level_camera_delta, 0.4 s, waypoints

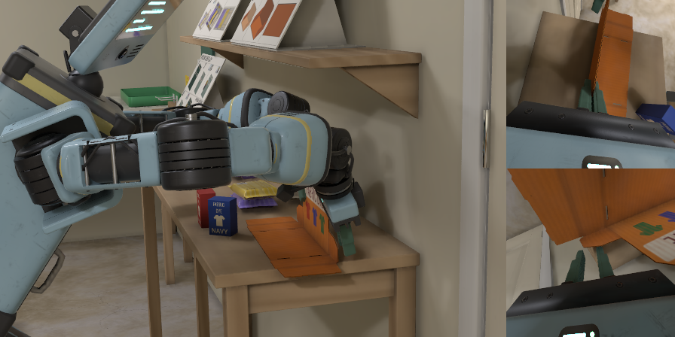R 154 423 1410, 20 91 36, -18 -33 93, 22. L 95 383 1636, 12 77 -63, -98 1 -18, 1. Base. Camera 461, -1 20 98, 100 3 0

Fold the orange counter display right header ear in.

R460510500500500500500 L500502500501500500499 B500500500
